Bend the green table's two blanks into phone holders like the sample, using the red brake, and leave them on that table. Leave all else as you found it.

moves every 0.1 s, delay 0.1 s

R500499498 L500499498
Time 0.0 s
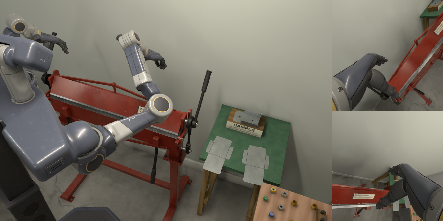C544 R487700530500600500570500572096t515488623i521606624m504606625r487607622l472604602e498682445 L372697555500600500430500428096t515512623i521394624m504394625r487393622l472396602e309704511

B497500505
B489501517
B478503534
B468504549
B461504560
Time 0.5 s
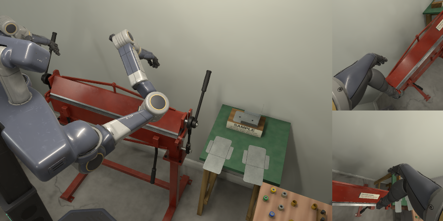C544 R470700533500600500563501578096t515488623i521606624m504606625r487607622l472604602e488682450 L353697547499600500437499422096t515512623i521394624m504394625r487393622l472396602e294704497

B457504565
B457504565
B460503561
B466502552
B475502539
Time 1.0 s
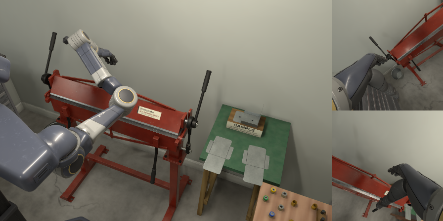C544 R424699532500600500543500590096t515488623i521606624m504606625r487607622l472604602e462682456 L307697518500600500457500410096t515512623i521394624m504394625r487393622l472396602e262703458

B486502523
hold
hold
hold
hold
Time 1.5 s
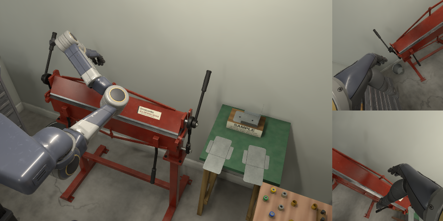C544 R418700532500600499539501592096t515488623i521606624m504606625r487607622l472604602e458682457 L301697514500600500461500408096t515512623i521394624m504394625r487393622l472396602e258703451

hold
hold
hold
hold
hold
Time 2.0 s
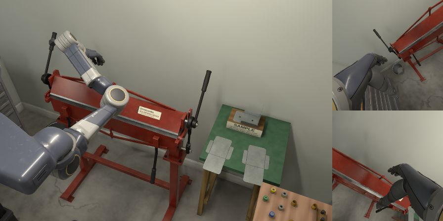C544 R417699531500600500539500592096t515488623i521606624m504606625r487607622l472604602e458682457 L300697513500600500461500408096t515512623i521394624m504394625r487393622l472396602e258704450

R501500499
R502499497501501501500t500506501i500494501m500493500r500493500l500495503 L501498499500499499500t500494501i500506501m500507500r500507500l500505503
R505499495502502502500t500512501i500488501m500488500r500488500l500491505 L501497503501498498500t500489501i500512501m500512500r500512500l500509505
R512500493503504504500t500512501i500486501m500488500r500488500l501491504 L504495510502495495500t500488501i500514501m500512500r500512500l500509504
R520501491506507508500t500512500i500489500m500488500r500488500l501490504 L507493518503492492500t500488500i500511500m500512500r500512500l501510504
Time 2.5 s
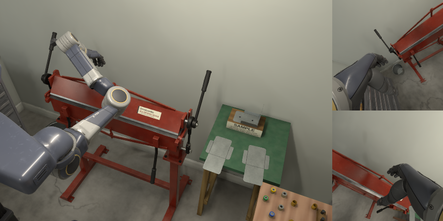C544 R419700530497600502542499591080t515499624i521593626m504595625r488595622l472596607e461684455 L301696516504600501464502407080t515502624i521407626m504405625r488405622l472404607e258704451

R526501489508509511500t500512500i500489500m500488500r500488500l500492503 L509491524504489490500t500488500i500511500m500512500r500512500l501508503
R529501487508511512500t500512500i500489500m500488500r500488500l500486502 L509490527504488488500t500488500i500511500m500512500r500512500l500513502
R530501486508511512500t500512500i500489500m500488500r500488500l500487500e525519478 L509490528504487487500t500488500i500511500m500512500r500512500l500513500
R529501485509511512500t500511500i500488500m500488500r500488500l500490499 L509490528504487487500t500499500i500501500m500501500r500506500l500506499
R528501485509511512500t500509500i500495500m500490500r500493500 L509490528505487487500t500489499i500505499m500503499r500505500l500503499e506502512
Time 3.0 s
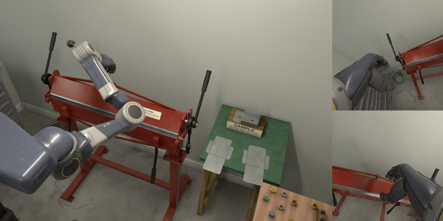C544 R434700525478595521560497580043t515517624i521575626m504576625r488576622l473577609e474695444 L307691532525596511488514402048t515485624i521422626m504421625r488422622l473422609e261705459

R529502486509511512500t500504500i500494500m500495500r500495500l500495500 L510490528505487488500t500497500i500504500m500504500e506502512
R529502487509511512500t500503500m500497500r500497500 L510490528505487488500t500496500i500504500l500502500e508502514
R529502486508511512500t500501500i500498500m500499500 L510490528505487487500t500495499i500503500m500501500e509504514
R528503486508511512500t501510498i500495499m500496499 L510491528504487487500t501482496i500509498m500504499e509504514
R528503486509511512500t500501500i500499500m500499500 L510491528504487488500t500501500i500499500m500501500
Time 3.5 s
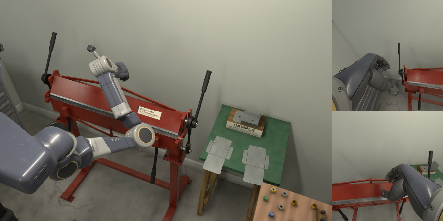C544 R449701519463583542576500565030t515524624i521569625m504569625r488570622l473572609e482709429 L313686549543586526517521404032t515474623i521429625m504425625r488425622l473423609e265706466

R528502486509511512500t499500500 L510490528505487488500i500497500
R528502486509510512500 L510490527505487487500
R528503487509510512500t500499500m500501500 L510491527505487487500i500499500
R527503486509511512500e496523477 L510491528505487488500e513500517
R527503486509511512500e494522478 L511491528504487488500e513499517
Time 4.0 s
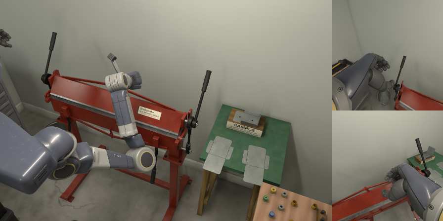C544 R464702513457564563586509549030t515524624i521569626m504569625r488570622l473572609e481724415 L318681566553572545545521413039t515480624i521426625m504426625r488425622l473423609e272708475

R527503486509511512500e491522480 L511490528504487487500e516499518
R527503487508511512500e489521481 L511490528505487487500e518500519
R527503487508511512500e488519483 L511491528505487487500e519500519
R527503487509511512500e486519484 L511491527504487487500
R526503487509511512500e485518486 L511491527504487488500
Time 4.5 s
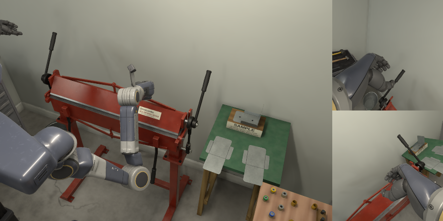C544 R479703507460543581591523533030t515524624i521569626m504569625r488570622l473572609e475735405 L324675583555555563568513428039t515481624i521426625m504426625r488425622l473423609e282707485

R526503486509511512500e485516488 L511490528505487488500
R526503487509511512500e486515490 L511491528505487487500
R526504487509511512500e485514491 L511491527504487487500
R525506486508511512500e484513492 L511491526504487488500
R524508485508512512500e484512492 L510492523504489489500
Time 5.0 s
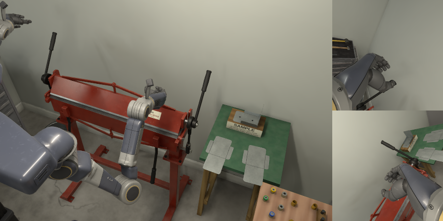C544 R493705500471520594590540519030t515524624i521569626m504569625r488570622l473572609e466744399 L330670599549537579585500448039t515481624i521426625m504426625r488425622l473423609e295703495

R523509485508512512500 L507494516503492492500
R522511485507512513500 L503496508502495496500
R522513484507512513500
R521515483507512512500 L499499499
R521517483506512512500
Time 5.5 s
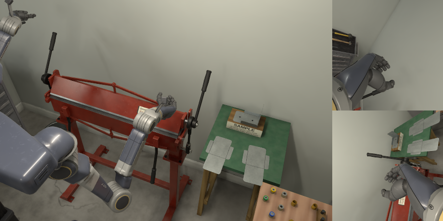C544 R507711493491502600581559507030t515524624i521569626m504569625r488570622l473572609e456750395 L332668605545531584589495455039t515481624i521426625m504426625r488425622l473423609e300702498

R521518482506512512500
R520520482506512513500
R520522482505513513500
R520522481505513513500
R519521482505512513500
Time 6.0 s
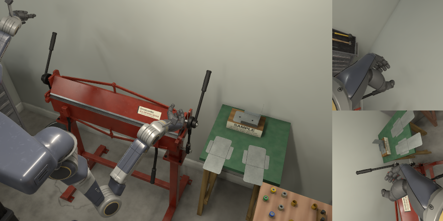C544 R519722483515492599564576496030t515524624i521569626m504569625r488570622l473572609e447754393 L332668605545531584589495455039t515481624i521426625m504426625r488425622l473423609e300702498

R520521482505513512500
R520522482506513512500
R520522482506512513500
R520521482505512513500e499500497
R520520482505513513500
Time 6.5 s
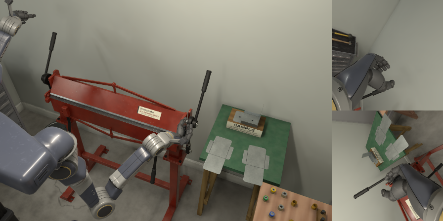C544 R531734473540489591543590492030t515524624i521569626m504569625r488570622l473572609e443755392 L332668605545531584589495455039t515481624i521426625m504426625r488425622l473423609e300702498

R520520482505513513500
R520521482505512513500
R520521482505512513500
R520520483505513513500
R520520483505513512500
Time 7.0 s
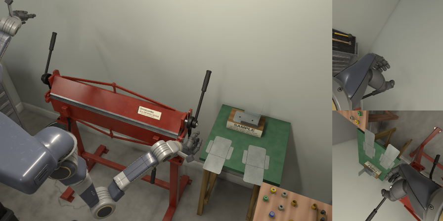C544 R543746464563493577517598494030t515524624i521569626m504569625r488570622l473572609e445755393 L332668605545531584589495455039t515481624i521426625m504426625r488425622l473423609e300702498

R519519483505512512500
R516516485505510510500
R512511489503507507500
R507507494502504505500
hold
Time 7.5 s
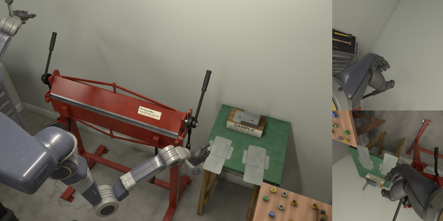C544 R552754457575500566500600500030t515524624i521569626m504569625r488570622l473572609e447754394 L332668604545531584589495455039t515481624i521426625m504426625r488425622l473423609e300702498

R500500498
hold
R499499499
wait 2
L499498498
R499499499
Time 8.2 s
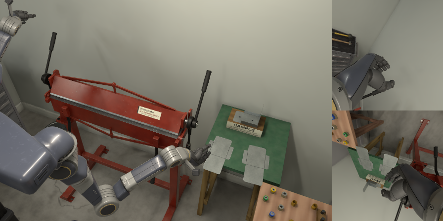C544 R552754457575500566500600500030t515524624i521569626m504569625r488570622l473572609e447754394 L332668605545531584589495455039t515481624i521426625m504426625r488425622l473423609e300702498

hold
hold
hold
R500501499 L500502499
R500506499e502507498 L500506499e501506501
R500513499e502514498 L500512499e501512501
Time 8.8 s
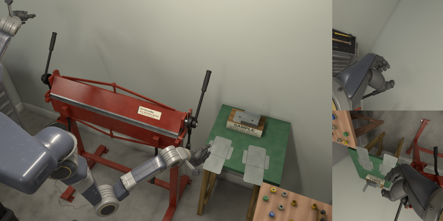C544 R551755457575500566500600500030t515524624i521569626m504569625r488570622l473572609e447755394 L332669604545531584589495455039t515481624i521426625m504426625r488425622l473423609e300703498

R500518499e502519500 L499518499e501518501
R500521500e500520501 L499522499e501522500
R500526499e499521500 L499526498e501525499
R499524499e499521500 L500523498e501523500
R499520499e500521500 L500520499e501520501
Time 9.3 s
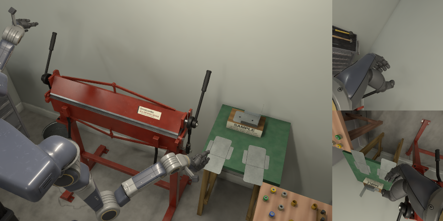C544 R552768457575500566500600500030t515524624i521569626m504569625r488570622l473572609e447766394 L332682604545531584589495455039t515481624i521426625m504426625r488425622l473423609e300715498

R500519499e501520501 L500518499e501519501
R500520499e501520501 L500519499e501520501
R500520499e501520500 L500520499e501520501
R500520499e501520500 L499521499e501521500
R500519499e501520500 L499519498e501519501
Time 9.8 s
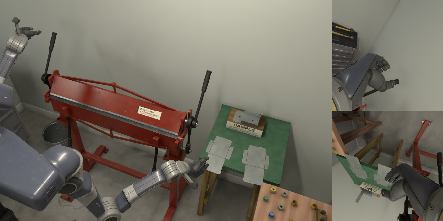C544 R552779457575500566500600500030t515524624i521569626m504569625r488570622l473572609e447777394 L332693604545531584589495455039t515481624i521426625m504426625r488425622l473423609e300726498

R499519499e501520501 L500518498e501519501
R499519499e501520501 L500518499e501519501
R500520500e501520500 L500520499e501520501
R500520500e501520500 L500520499e501520500
R500519499e501520501 L499520499e501520501
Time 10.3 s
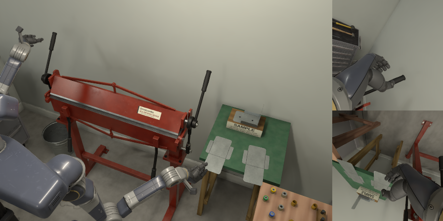C544 R552790457575500566500600500030t515524624i521569626m504569625r488570622l473572609e447788394 L332704604545531584589495455039t515481624i521426625m504426625r488425622l473423609e300737498

R499520499e500520501 L499520499e501520501
R499519499e501520500 L499519498e501520501
R500516499e502520500 L500516498e501517501
R500511499e503517501 L500510499e501512502
R500505499e502509501 L500504499e502506502
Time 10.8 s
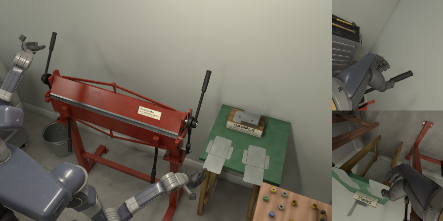C544 R552800457575500566500600500030t515524624i521569626m504569625r488570622l473572609e448799394 L332714604545531584589495455039t515481624i521426625m504426625r488425622l473423609e300747498

hold
hold
hold
hold
hold
Le507505501
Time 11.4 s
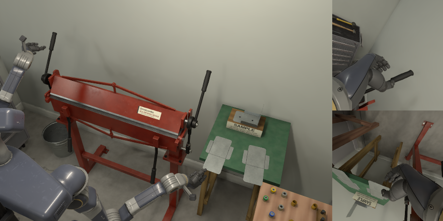C544 R552800457575500566500600500030t515524624i521569626m504569625r488570622l473572609e448800394 L332714604545531584589495455039t515481624i521426625m504426625r488425622l473423609e300748498

Le516511503
Le522515503
Le525514503
Le525512502
Le525510502
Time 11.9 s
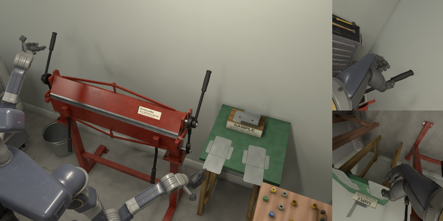C544 R552800457575500566500600500030t515524624i521569626m504569625r488570622l473572609e448800394 L332714604545531584589495454039t515481624i521426625m504426625r488425622l473423609e311754499

Le525509501
hold
Le508502501
hold
hold
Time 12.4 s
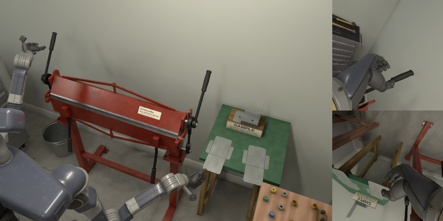C544 R552800457575500566500600500030t515524624i521569626m504569625r488570622l473572609e448800394 L332714604545531584589495455039t515481624i521426625m504426625r488425622l473423609e318757500

hold
R502499502t500502500i500496500m500498500r500497500l500497500 L507504512
R506500505t500504500i500494500m500495500r500495500l500495500 L514509526
R512501509t500504500i500494500m500495500r500495500l500495500 L517512532
R516500512t500504500i500494500m500495500r500495500l500495500 L517511532
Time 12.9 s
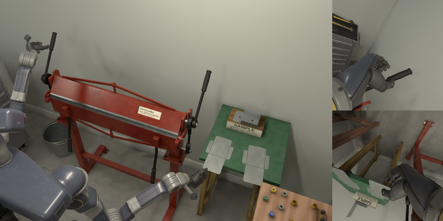C544 R554800459575500566500600500022t515527624i521563626m504565625r488566622l472568609e451799395 L337718614545531584589495454039t515481624i521426625m504426625r488425622l473423609e322753502

R517499513500501500500t500504500i500494500m500495500r500495500l500495500 L516510529500500499500
R516499512i500493499m500495500r500495500l500495500 L514509525
R512499509t500504500i500493499m500495500r500495500l500495500 L509507518
R508499505t500504500i500494500m500495500r500494500l500495500 L505504511
R503500502t500504500i500496500m500495500r500494500l500495500 L502501504
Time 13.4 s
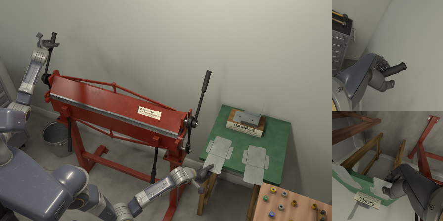C544 R562800465576500565500600500008t515533624i521554626m504557625r488558622l472560609e458795399 L344722626545531584589494454039t515481624i521426625m504426625r488425622l473423609e329744504

Rt500504500i500499500m500495500r500494500l500495500
Rt500504500i500500499m500495500r500495500l500495500
Rt500504500 L499499499
Rt500504500m500499500r500499499
Rt500505500r500500499
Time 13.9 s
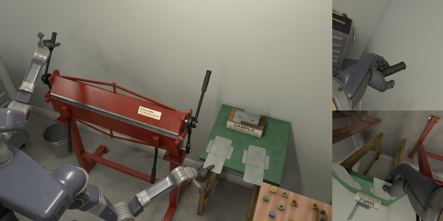C544 R562800465576500565500600500000t515538624i521553625m504552626r487552622l472553609e458795399 L344722627545531584589494454039t515481624i521426625m504426625r488425622l473423609e329744504

R499498499501500498500t500506498i500497499m500497498r500498499l501496500
R499497499502500495500t501516493i499491497m500492496r501496498
R499497498504500490500t503526486i499485493m501489494r501495498
R499495497506501487500t504529485i499485493m501489494r501495498
R496491493506501488500i498485493r500497499l500499499
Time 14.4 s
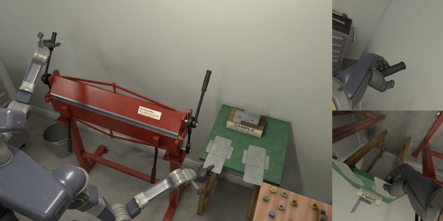C544 R562799465575487565513599505000t516541624i524551624m504551625r488551621l473549609e453798397 L344722627545531584589494454039t515481624i521426625m504426625r488425622l473423609e329744504

R494487489505501491500m501490495
R493484484503500494500i493487494
R493481482r501497499
R493484485501500499500
R495490490
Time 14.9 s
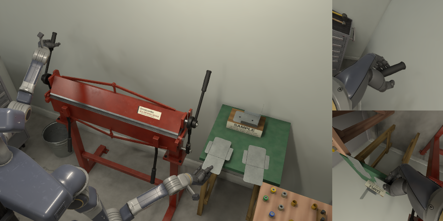C544 R559791457574477564522597509000t516541624i519552625m504551625r488549621l473549608e447800394 L344722627545531584589494454039t515481624i521426625m504426625r488425622l473423609e329744504

R498495496
R499497499
Re501499497
R499498500501500499500
R500499499
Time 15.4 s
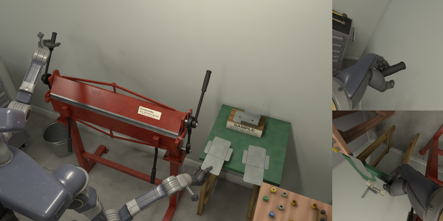C544 R558790456574477563522597509000t516541624i518552625m504551625r488549621l473549608e447800393 L344722627545531584589494454039t515481624i521426625m504426625r488425622l473423609e329744504

Rt502529486i501484493
R499498498 L500500500t500496500i500503500m500504500r500504500l500505500
R495495494502499499500 L503502506t500495500i500504500m500505500r500505500l500506500
R489492488504498498500 L506503512i500504500m500505500r500505500l500505500
R479488478506496498500 L505502508t500496500i500504500m500505500r500505500l500505500
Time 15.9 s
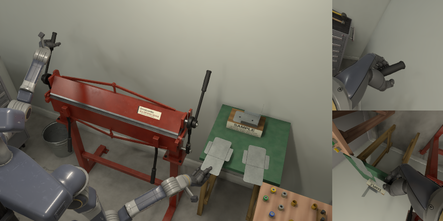C544 R556788454573475564523597512000t517541624i521552625m504551625r488550621l473549608e445801392 L346723630545531584589494454031t515476624i521430625m504431625r488430622l472429609e331740505

R471484470507493497500 Li500504500m500505500r500505500l500505500
R466481466508492496500 Lt500497500i500504500m500505500r500505500l500505500
R465480466509492496500t501529485r500498499 Lt500497500i500504500m500505500r500505500l500505500
R464481471508491496500 L499500499t500496500i500504500m500505500r500505500l500505500
R464483476507490496500 Lt500496500i500504500m500505500r500505500l500505500
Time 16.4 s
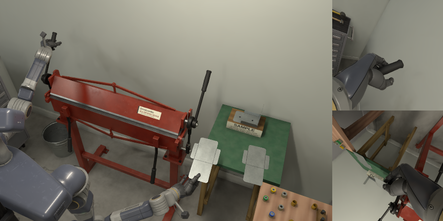C544 R538779437562462569525593528000t517541624i521552625m504551625r488550621l473549608e428804389 L346724630545531584589494454019t515472624i521436625m504439625r488438622l472437609e331739505

R464485484506489496500 Lt500496500i500504500m500505500r500505500l500505500
R464487491505488496500 Lt500496500i500504500m500505500r500505500l500505500
R463490499504487497500 Lt500496500i500504500m500505500r500505500l500505500
R463493505503486497500 Lt500496500i500504500m500505500r500505500l500505500
R463495513502485498500 Lt499496500i500504500m500505500r500505500
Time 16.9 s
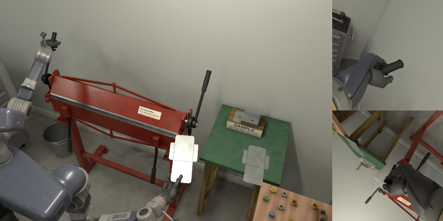C544 R517772434543454578523589540000t517541624i521552625m504551625r488550621l473549608e418804390 L346724631545531584589494454006t516465624i521442625m504447626r488446622l472445609e331739505

R462497520501484498500 Lt499496500i500504500m500503500
R462500528499483498500t500529485 Lt500496500i500504500
R462502533498482498500 Lt500495500i500505500
R462502535498482498500 Lt500495500
R462502536498482498500 Lt500497499i500502499m500501499r500504500l500504500
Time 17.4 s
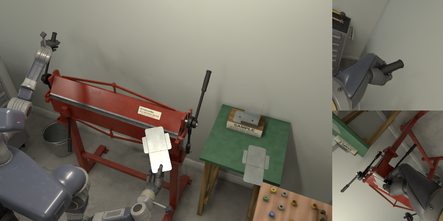C544 R495773450515456588512590543000t517541624i521552625m504551625r488550621l473549608e413803390 L346724631545531584589494454000t515459625i521447626m504449626r488449622l472447609e331739505

R463502536498482498500 Lt501488495i499507497m500504498
R463502536498482498500 Lt503477489i499512494m500507497
R463502536498483499500 Lt504472485i499516492m501508495
R463502536497483499500 Lt504475486m501507496
R463502536497482498500 Lt505476487i500517492m501508496
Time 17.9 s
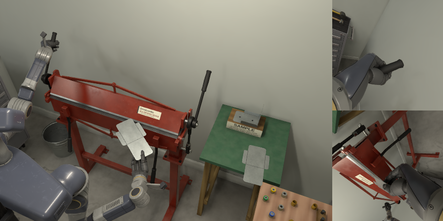C544 R474774471483461590501592540000t517541624i521552625m504551625r488550621l473549608e416803387 L346724631545531584589494454000t514455622i517447625m505452624r488453622l472451609e331739505

R463501537498482498500 Lt505475486
R463501537498483499500 Lt505475487
R463502537498483499500t499529485i498484492r500499500
R464502537498483498500e535498507
R466502536498484498500
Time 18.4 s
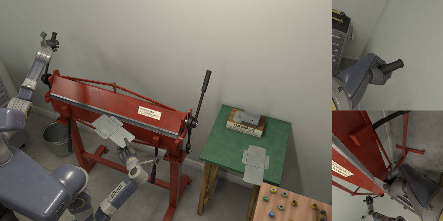C544 R452776492452466581492594535000t516541624i524551625m504551625r487551622l473549608e430803389 L346724631545531584589494454000t515454622i522447625m505452625r488453622l472451609e331739505

R471502532497486499500i496486493r501497499
R476501530498488500500
R485501527499492500500
R492502523500494500500
R499502520500497500500i499484492
